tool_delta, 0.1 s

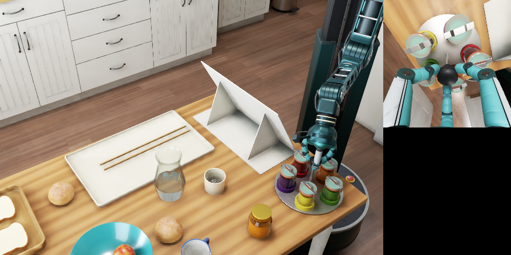R 418 1016 1018, 0 100 0, 31 0 95, 34, tips 0 -24 151, 22 13 152, -22 13 151. Base. Camera 1155, 0 65 76, 100 0 0

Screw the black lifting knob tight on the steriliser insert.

R499501498500500500501t500498500i501501500m499501500 B500500500
